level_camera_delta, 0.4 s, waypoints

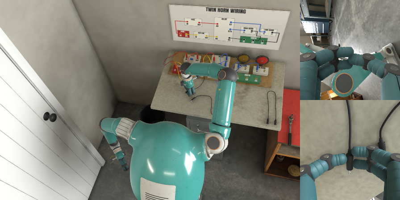R 12 1463 1044, 1 100 0, 42 -1 -91, 7, tips 0 -13 129, 12 10 130, -12 11 130. L -478 1885 702, 40 38 -83, -21 92 32, 0, tips 0 6 129, 12 -3 130, -12 -3 130. Base. Camera 2340, -13 82 56, 99 16 0

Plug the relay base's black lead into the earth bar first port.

R525471504497484498493t500504498i500496498m500496499 L500500500i500500500m500500500 B500500500
